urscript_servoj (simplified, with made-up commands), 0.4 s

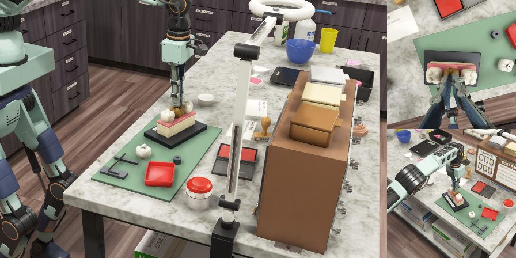R joints 20 53 43 64 -34 74 -164, 660 9 123, 2 0 -100, 4 -100 0, 6. Torso joints 394. Base. Camera 1164 -1109 701, -33 81 -48, 92 40 5
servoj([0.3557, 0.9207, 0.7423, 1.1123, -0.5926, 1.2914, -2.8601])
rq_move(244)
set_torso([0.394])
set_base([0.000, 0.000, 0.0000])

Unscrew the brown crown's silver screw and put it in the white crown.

servoj([0.3550, 0.9162, 0.7434, 1.1061, -0.5890, 1.3003, -2.8617])
rq_move(254)
